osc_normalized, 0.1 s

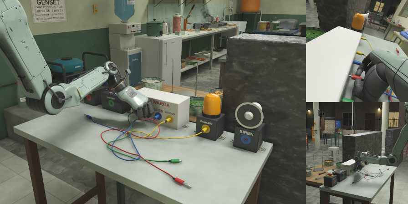R 640 -51 36, 34 -3 -94, -10 -100 -1, 0, tips 19 43 128, 25 67 131, 8 54 75, -14 52 67. Base. Camera -248 -730 524, 76 54 -35, 58 -82 0

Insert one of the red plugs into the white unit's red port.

[0.017, 0.000, 0.001, 0.000, 0.000, 0.000, 0.99, 0.000, 0.000, 0.000, 0.000, 0.000, 0.000, 0.000, 0.000, 0.000, 0.000, 0.000, 0.000, 0.000, 0.000, 0.000]
